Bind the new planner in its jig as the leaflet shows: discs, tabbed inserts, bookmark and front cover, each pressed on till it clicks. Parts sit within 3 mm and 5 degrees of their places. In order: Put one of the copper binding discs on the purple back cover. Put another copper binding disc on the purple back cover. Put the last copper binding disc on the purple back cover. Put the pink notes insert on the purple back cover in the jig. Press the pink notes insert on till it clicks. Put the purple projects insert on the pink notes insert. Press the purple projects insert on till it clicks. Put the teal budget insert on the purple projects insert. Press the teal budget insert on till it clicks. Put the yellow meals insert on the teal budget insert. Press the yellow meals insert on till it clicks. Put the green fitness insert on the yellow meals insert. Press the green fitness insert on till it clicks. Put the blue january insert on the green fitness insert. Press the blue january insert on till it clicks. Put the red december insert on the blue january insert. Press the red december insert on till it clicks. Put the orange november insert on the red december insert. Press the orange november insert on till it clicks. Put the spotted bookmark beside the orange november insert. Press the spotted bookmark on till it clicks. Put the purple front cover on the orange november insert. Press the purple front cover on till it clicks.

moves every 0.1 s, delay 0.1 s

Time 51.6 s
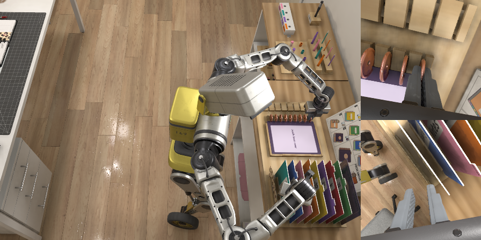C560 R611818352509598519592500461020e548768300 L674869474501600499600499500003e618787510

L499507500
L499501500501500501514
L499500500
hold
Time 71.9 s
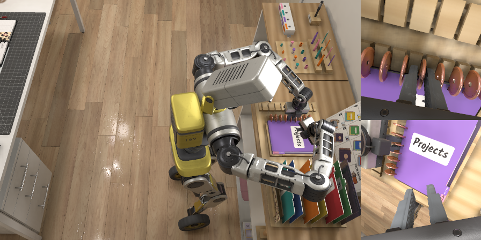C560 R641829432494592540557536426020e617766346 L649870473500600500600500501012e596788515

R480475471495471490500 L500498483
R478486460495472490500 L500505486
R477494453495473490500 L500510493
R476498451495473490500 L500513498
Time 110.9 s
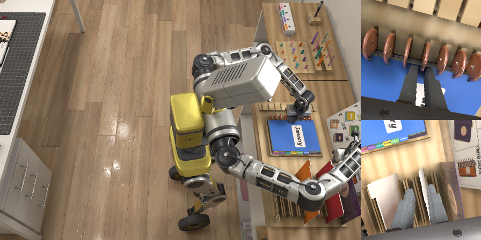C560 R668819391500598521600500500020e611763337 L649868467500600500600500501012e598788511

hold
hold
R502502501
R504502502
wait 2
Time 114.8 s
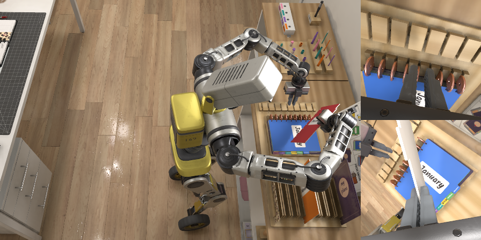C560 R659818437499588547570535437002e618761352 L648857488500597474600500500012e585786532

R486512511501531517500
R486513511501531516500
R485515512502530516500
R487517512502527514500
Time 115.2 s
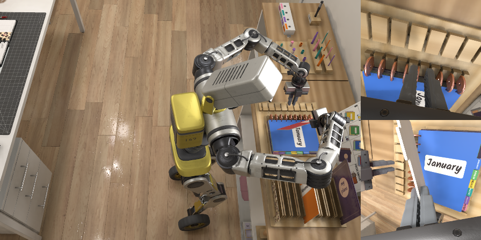C560 R652823442499587549524548416002e618758354 L648857488500597474600500500012e585786532

R492522512501517509500
R497524511500507504500
R499516506
hold
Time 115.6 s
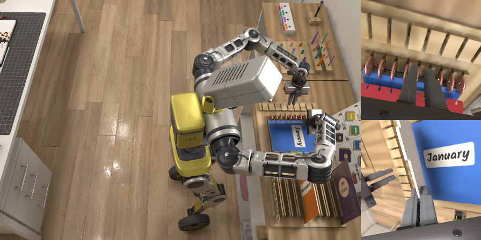C560 R649833447500587550500550413002e619759358 L648857488500597474600500500012e585786532

hold
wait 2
R499499500
hold
R499499499
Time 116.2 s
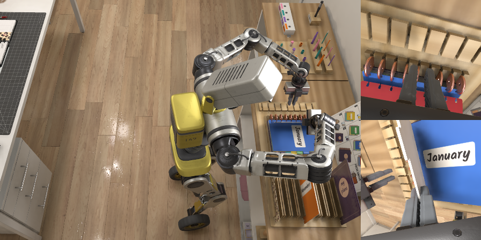C560 R649833447500587550500550413002e619759359 L648857488500597474600500500012e585786532

hold
hold
hold
R499503506
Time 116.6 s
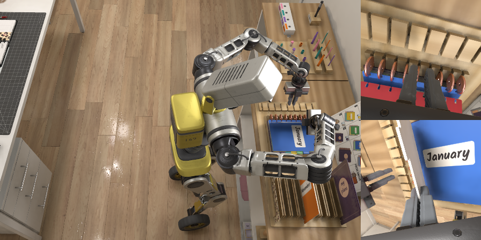C560 R649832447500587550500550413002e619759359 L648857488500597474600500500012e585786532

R499506511
R499506513
R500504511500500500540
R500502506500500500540
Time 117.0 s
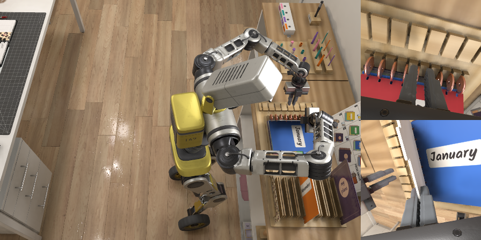C560 R649835451500587550500550413002e620760362 L648857488500597474600500500012e585786532

R499501502500500500540
R500500500500500500540
R500500500500500500540
R500500500500500500524
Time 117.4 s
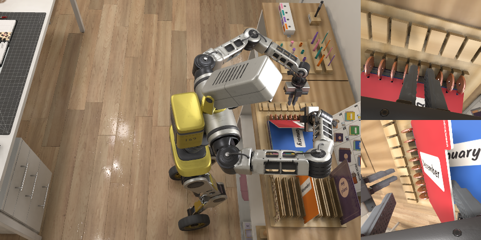C560 R649835452500587550500550413093e621760364 L648857488500597474600500500012e585786532

hold
hold
R500502498
R500512491
R500525484
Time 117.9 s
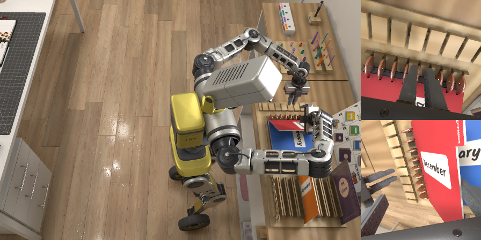C560 R649835452500587550500550413106e621760364 L648857488500597474600500500012e585786532

R500534480
R500537480
R500534484
R500528489 L500501498501500500500
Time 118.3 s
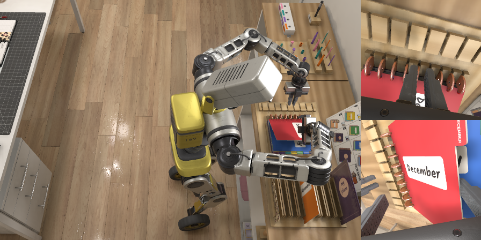C560 R649848444500587550500550413106e621767359 L648857488500597474600500500012e585786532

R500521493 L500506490507500500500
R500515494 L500511481514500500500
R501508491 L500516476517500500500
R500501487 L500520477517500500500
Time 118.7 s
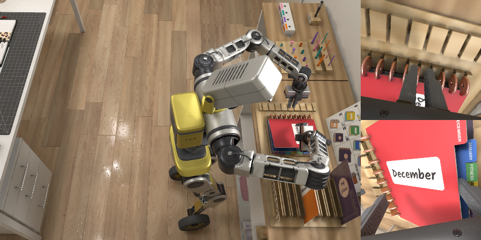C560 R649858440500587550500550413106e622772358 L648860484500599484600500500012e589785528

R500489488 L500520482510500500500
R500478490500498499460e495486489 L500516487
R498467494498488496460e494482490 L500509492
R498460496496478492460e494482492 L500503495
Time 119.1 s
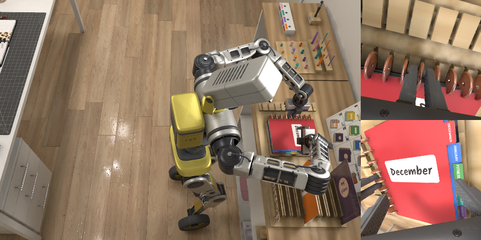C560 R649854435500587550501550413085e620770353 L648868475500600500600500500012e595787517

R498456497495473490460e495482496 L500500495
R498457497495472489475e495482498 L500499496
R497459495495472489500 L500494498
R497462491495472490500 L500489498
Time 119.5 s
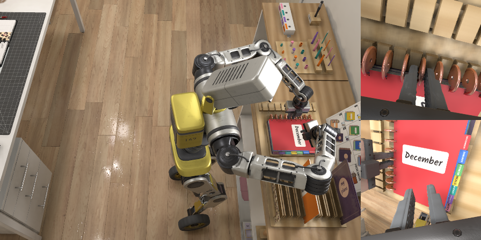C560 R648836433496590543540541418020e618762350 L649868473500600500600500500012e596787516

R498468483495472490500 L500491490
R498476474496472490500 L500497483
R497485464496472490500 L500504485
R496492455495472490500 L500509493501500500500
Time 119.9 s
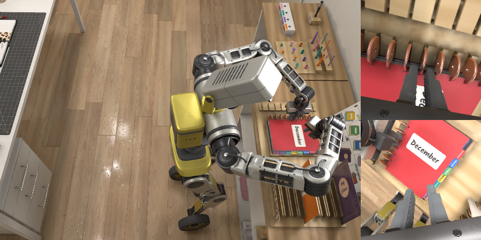C560 R647822426494594535576527441020e614757346 L648865469500600499600500500012e597786514

R496496450495473490500e481500468 L500513498
R497498448495473490500 L500514499
R498500447495472490500 L500515500
R499501451495474491500
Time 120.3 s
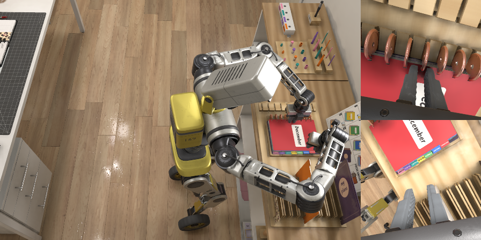C560 R645819405497597526597510476020e606758332 L649867468501600500600499501012e598787512

R501501470497484494500
R502501490
R502501500
hold
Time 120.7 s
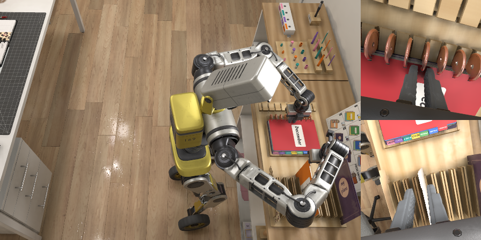C560 R644819391501598522600499500020e600761323 L649867468500600500600500500012e598787512

hold
hold
R503501501
R504502501
R504502501
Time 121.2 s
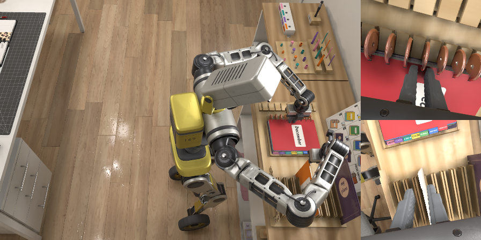C560 R644819392500598521600500500020e600761323 L649867468500600500600500500012e598787512

hold
hold
R502511486495500500500 L500499502
R501521471491500500500 L500484508499500500500
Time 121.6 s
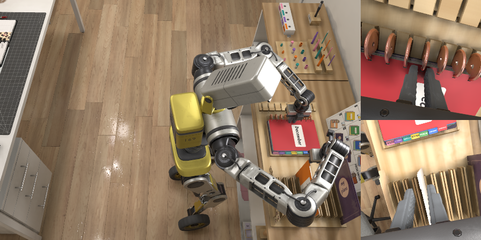C560 R644820391500598520600500500020e600761324 L649867467500600500600500500012e598787512

R499525465490500501500e493504492 L501476522492500500500
R497523466490500500500 L499479537486500500500
R499525469491500500500 L499487544483500500500
R500527471492500500500 L500491540483500500500
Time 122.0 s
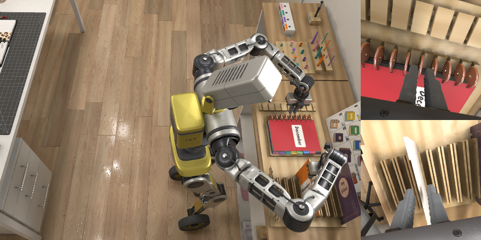C560 R644830376500600506600500500020e597763320 L648859479500599487600500500012e592785523

R500520479 L501495524490500500500
R500512489498500500480 L500498509497500500500
R500505496
R500502499500500500500 L500501500500500500500
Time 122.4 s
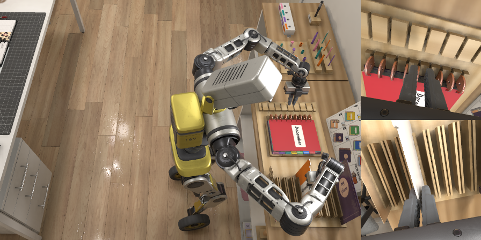C560 R644837369500600500600500500002e596766318 L648857488500597474600500500012e585786532

hold
R501498500
R501479501
R501459507502500499500
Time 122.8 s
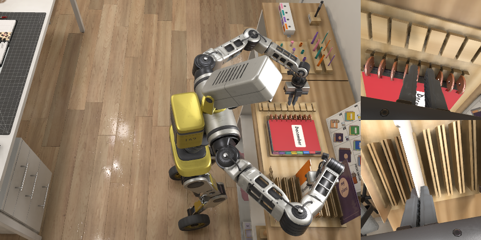C560 R644836369499600500600501500002e596766318 L648857488500597474600500500012e585786532

R500458527506500499500e503484507
R500469547510500499500e512484515 L500500500
R501478560512500500500e517486520
R500483564514500500500
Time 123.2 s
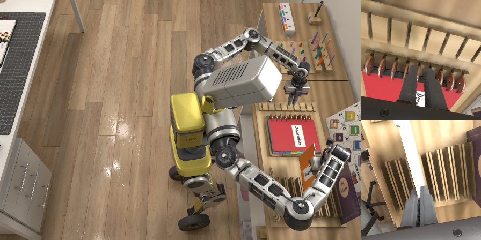C560 R644821383500599510600500500002e597760321 L648857488500597474600500500012e585786532

R500484564514500500500
R500484564515500500500
R500484565515500500500e518495526
R500486563514502501500e518496528
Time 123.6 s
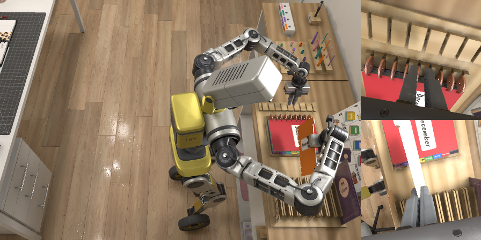C560 R644814411500595531600500500002e606757331 L648857488500597474600500500012e585786532

R502493552511512506500e515497525
R503501539508523511500e512498522
R504507526505529514500e508499516
R504511516503531516500e505499511
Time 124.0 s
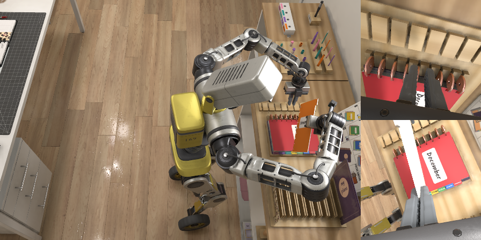C560 R645812432499590544597512478002e612756342 L649857488500597474600500500012e585786532

R504513511502531516500
R504512510501531516500
R504512511501531516500
R505512511502531516500
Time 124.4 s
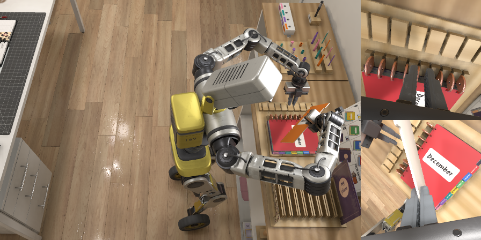C560 R647817437498588547570534438002e614755348 L648857488500597474600500500012e585786532

R505512511502530516500
R504512511501530516500
R504514511501530516500e503495515
R504516512501528514500e504497516
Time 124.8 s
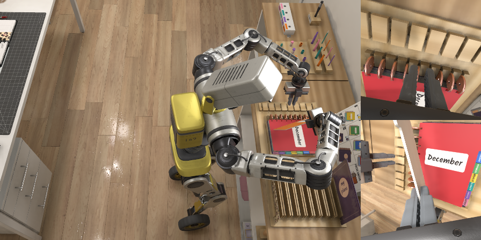C560 R649823442499587549526548416002e616755353 L648857488500597474600500500012e585786532

R502521513501518509500e506504515
R501524511500508504500
R500516507
R500505502
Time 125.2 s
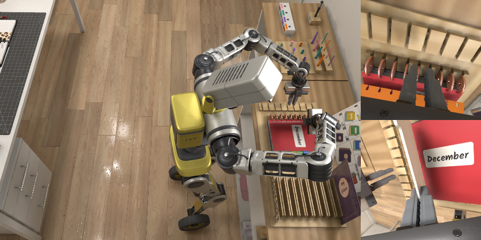C560 R649832447500587550500550413002e619756359 L649857488500597474600500500012e585786532

hold
hold
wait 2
R499499500
R498499500
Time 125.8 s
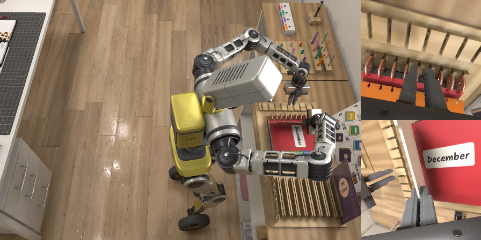C560 R649832447500587550500550413002e619757360 L648857488500597474600500500012e585786532

R498499500
hold
hold
hold
R499503505501500501500
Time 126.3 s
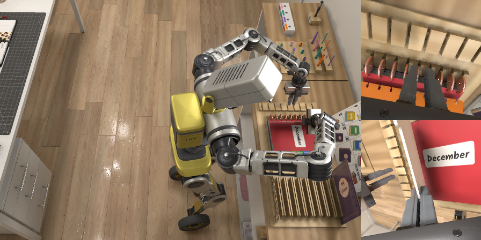C560 R649832447500587550500550413002e619756360 L648857488500597474600500500012e585786532

R498506511
R499506513
R500503511500500500540
R500502506500500500540
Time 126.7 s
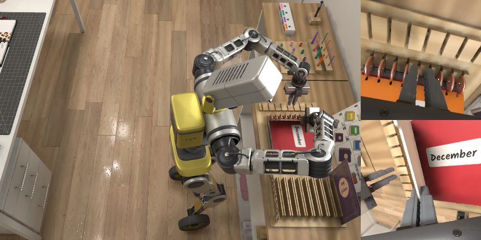C560 R649834451499586550500550414002e620758363 L648857488500597474600500500012e585786532

R499501502500500500540
R500500500500500500540
R500500500500500500540
R500500500500500500526
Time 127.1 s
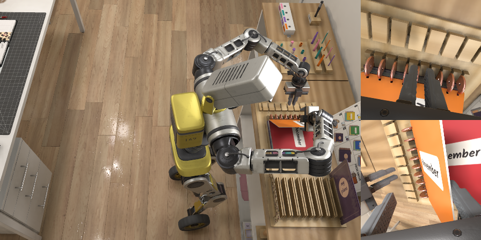C560 R648834452499587550500550413090e620758365 L648857488500597474600500500012e585786532

hold
hold
R500502499
R500513492
R500525484
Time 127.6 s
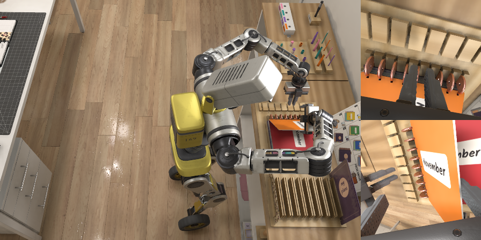C560 R648834452499587550500550413106e620758365 L648857488500597474600500500012e585786532

R500534479
R500537480
R500534484
R500527489 L500501499501500500500
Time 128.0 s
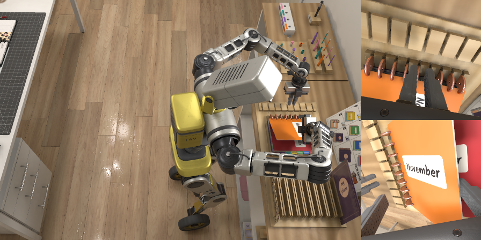C560 R648848444499587550500550413106e621765360 L648857488500597474600500500012e585786532

R501521493 L500505490507500500500
R500516494 L500510481514500500500
R500508491 L500515476517500500500
R500500488 L500518477516500500500
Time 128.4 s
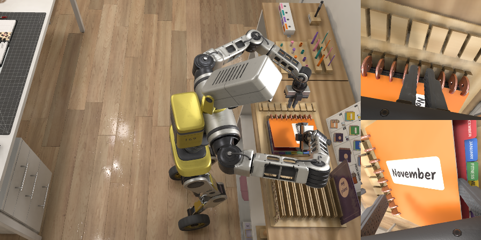C560 R648858440499587550500550413106e622771358 L648859484500599484600500500012e589785528

R500489488 L500518482510500500500e515502474
R499480488500498499460 L500516487504500500500e508505484
R491476488498489496460 L500509492e504503491
R484477486496478492460 L500504495e501500496
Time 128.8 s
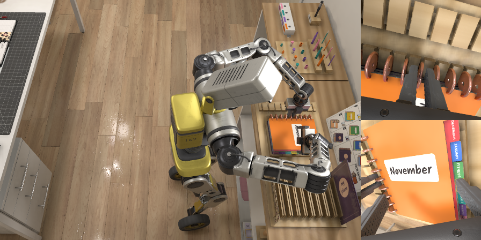C560 R648854435499586550501550414091e620769353 L649867476500600500600500500012e595786517

R480478484495473489460 L500501496e501501498
R480479483495472489469 L500499496
R480480483495472490500 L500492497
R479483481495472490500e489487485 L500488498
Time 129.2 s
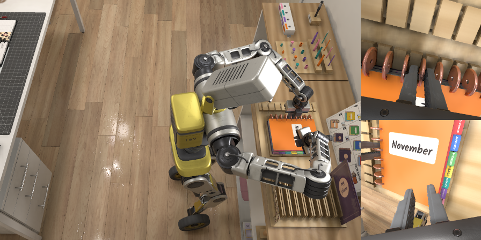C560 R640844428495590543540541418020e616762346 L648868474500600500600500500012e596787516

R477489477496472490500 L500491491
R476494474496472490500e487501476 L500498483
R475500470495473490500e486506474 L500505485
R473506467495473490500e483511471 L500510493
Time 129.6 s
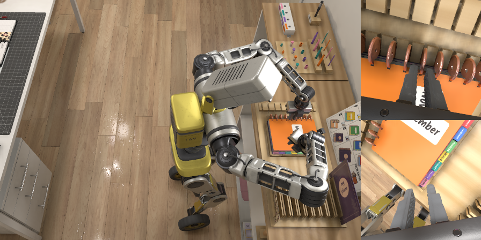C560 R631839419493594535576527441020e611759337 L649865470500600500600500500012e597785514

R472510465495472490500e480515469 L500513499
R472512463495472489500e476519467 L500514499
R473514462495473490500e472522466 L500515500
R476513465495475491500e470524469
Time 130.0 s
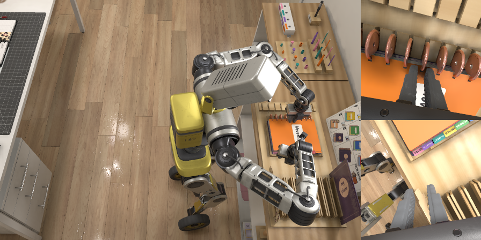C560 R618842403497597526597509476020e602765324 L649866468500600500600500500012e598787512

R486508479497484495500e480515481
Re493506493
hold
hold
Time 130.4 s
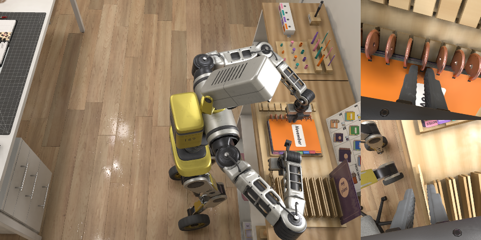C560 R611845393500598521600500501020e593772315 L649866468500600500600500500012e598787512

hold
R502501500500500500500
R501506491497500500500 L500506501
R501515476493500500500 L500490503
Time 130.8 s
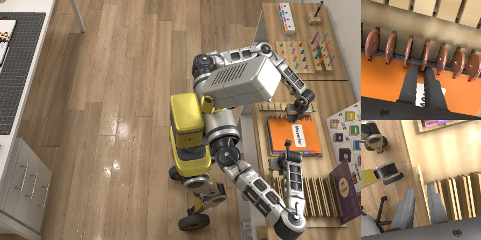C560 R611846393500598521600500500020e593772315 L649866468500600500600500500012e598787512

R500520466491500500500 L500480514496500500500
R498521462490500500500 L500479530489500499500
R499523464490500500500e485514489 L500486541484500500500
R500526466491500500500e487515491 L500490543482500501500
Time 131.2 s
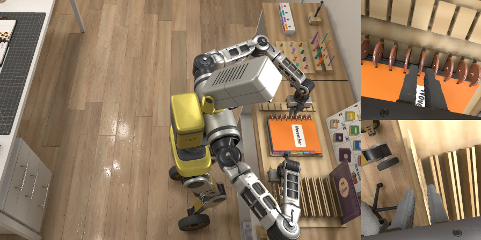C560 R611854378500600507600500500020e588776311 L648860477500599490600500500012e594784520

R500524473494500500500e490509495 L500492533486500500500
R500516484e494504498 L500496516
R500508493499500500480e497502499
hold
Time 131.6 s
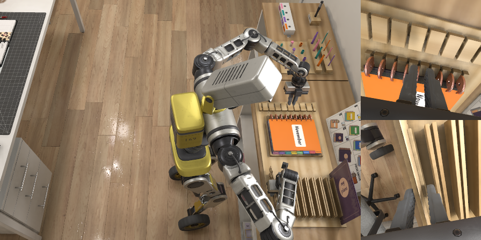C560 R611863369500600500600500500020e583780308 L649857488500597474600500500012e585786532

hold
hold
R500488501
R500466501
